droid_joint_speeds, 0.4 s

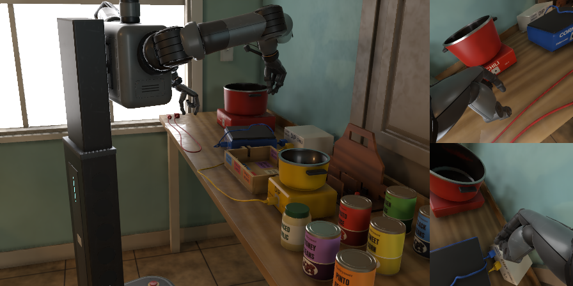R joints 98 45 -93 75 -88 58 -141, 626 -14 242, -18 -5 -98, 95 24 -18, 0, tips 13 44 116, 23 46 123, 6 50 124, -14 44 55. L joints 91 100 -125 114 126 -17 -25, 473 376 91, -11 -17 -98, -91 41 3, 21, tips 17 -20 124, 26 -72 125, 6 -44 75, -13 -41 67. Torso joints 710. Base. Camera -493 -1335 574, 52 80 -31, 84 -54 1

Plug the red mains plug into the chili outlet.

[0.00, 0.00, 0.00, 0.00, 0.00, 0.00, 0.00, 0.97, -0.004, -0.035, 0.012, 0.002, 0.019, 0.005, 0.000, 0.017, 0.008, 0.000, -0.003, 0.005, -0.40, -0.04, 0.35, -0.63, 0.53, -0.12, -0.21, 0.78, 0.000, 0.000, 0.000, 0.000, 0.000, 0.000, 0.000, 0.000, 0.000, 0.000, 0.000, 0.000, 0.000, 0.000, 0.000, 0.000]
